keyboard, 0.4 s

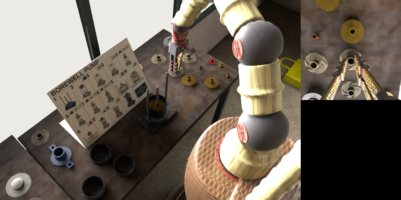R 128 1029 961, 0 100 0, -67 0 -74, 25. Base. Camera 1060, 0 81 59, 100 1 0

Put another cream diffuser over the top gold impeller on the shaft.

> r22 s1 x25
